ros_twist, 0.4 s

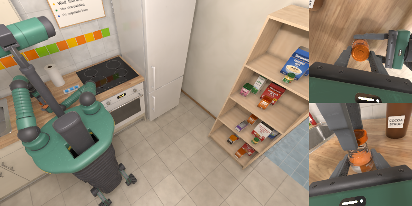R 598 58 51, 85 40 -34, 42 -91 0, 59. L 592 54 121, -1 0 -100, -98 -17 1, 49. Base. Camera -832 14 1226, 46 -46 -76, -71 -70 0

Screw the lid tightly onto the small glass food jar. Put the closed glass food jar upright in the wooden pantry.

right_twist: {linear: {x: 0.001, y: 0.001, z: -0.001}, angular: {x: 0.00, y: 0.00, z: 0.00}}
right_gripper: {position: 0.049}
left_twist: {linear: {x: -0.006, y: 0.001, z: -0.021}, angular: {x: 0.04, y: -0.21, z: 0.02}}
left_gripper: {position: 0.040}
cmd_vel: {linear: {x: 0.000, y: 0.000}, angular: {z: 0.000}}
